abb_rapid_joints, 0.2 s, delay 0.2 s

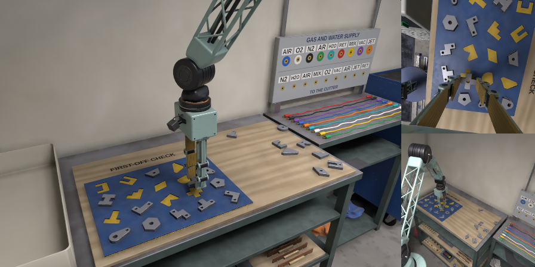R joints 67 42 104 -2 34 -62, 326 -707 934, -2 -1 -100, -6 -100 1, 51. Torso joints 154. Base. Camera 714 -21 1485, -45 -77 -45, -86 51 0
MoveAbsJ [66.9,41.7,104.3,-1.7,34.0,-62.1], vmax, fine, tool0;
g_MoveTo 50.9;
Set_torso [154.0];
Set_base [0.0,0.0,0.0];

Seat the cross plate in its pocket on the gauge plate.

MoveAbsJ [66.7,43.0,104.5,0.0,32.6,-63.3], vmax, fine, tool0;
g_MoveTo 42.9;
Set_base [-0.1,0.1,0.0];
